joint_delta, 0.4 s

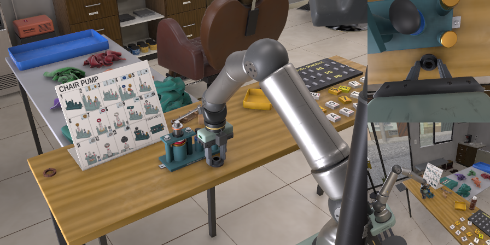R joints -18 37 -19 101 16 45 -10, 566 28 20, 0 0 -100, 0 -100 0, 44. Torso joints 503. Base. Camera -428 675 861, 76 -41 -51, -50 -86 -6

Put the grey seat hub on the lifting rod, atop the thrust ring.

R501500500500500500500460 B500500500
